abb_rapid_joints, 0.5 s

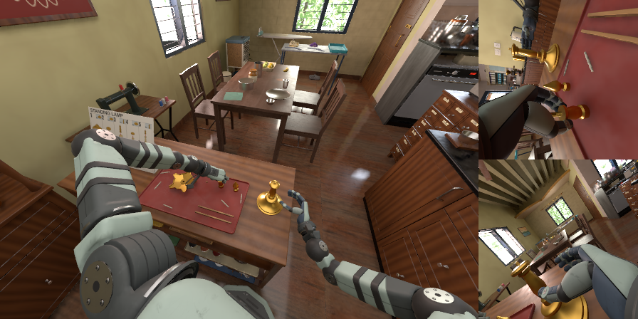R joints 68 20 47 87 -59 22 -21, 516 66 963, 17 98 -2, 99 -17 2, 52, tips 13 7 105, 18 72 105, 4 72 105, -10 73 102. L joints 127 68 8 101 -1 -13 -134, 471 379 908, 38 16 -91, -38 93 1, 19, tips 13 -22 104, 20 -53 106, 5 -54 105, -9 -34 53. Torso joints 814. Base. Head 33 46. Camera 123 46 1548, 58 37 -72, 54 -84 0
T_ROB_R: MoveAbsJ [67.7,19.9,47.2,86.6,-58.9,22.0,-21.2], vmax, fine, tool0;
T_ROB_R: g_MoveTo 51.7;
T_ROB_R: Set_thumb [12.6,7.4,104.6];
T_ROB_R: Set_index [17.6,71.8,105.5];
T_ROB_R: Set_middle [3.7,71.7,105.4];
T_ROB_R: Set_ring [-10.2,72.6,102.1];
T_ROB_L: MoveAbsJ [127.1,68.5,8.1,101.3,-0.8,-12.5,-134.5], vmax, fine, tool0;
T_ROB_L: g_MoveTo 19.1;
T_ROB_L: Set_thumb [12.9,-22.0,104.3];
T_ROB_L: Set_index [20.1,-53.4,105.6];
T_ROB_L: Set_middle [5.5,-54.0,105.2];
T_ROB_L: Set_ring [-8.8,-33.7,52.5];
Set_torso [813.7];
Set_base [0.0,0.0,0.0];
Set_head [32.6,46.0];

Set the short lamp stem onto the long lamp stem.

T_ROB_R: MoveAbsJ [67.5,19.9,47.2,86.3,-59.0,21.9,-21.2], vmax, fine, tool0;
T_ROB_R: g_MoveTo 51.6;
T_ROB_R: Set_thumb [12.6,6.5,104.7];
T_ROB_R: Set_index [17.6,72.2,105.4];
T_ROB_R: Set_middle [3.7,71.5,105.4];
T_ROB_R: Set_ring [-10.2,72.5,102.1];
T_ROB_L: MoveAbsJ [138.0,71.0,5.1,104.4,6.8,-13.5,-135.0], vmax, fine, tool0;
T_ROB_L: g_MoveTo 3.8;
T_ROB_L: Set_thumb [13.7,-34.4,101.4];
T_ROB_L: Set_index [19.2,-46.5,103.1];
T_ROB_L: Set_middle [5.4,-47.1,102.2];
T_ROB_L: Set_ring [-8.8,-34.8,49.3];
Set_torso [814.9];
Set_base [-0.1,0.1,0.0];
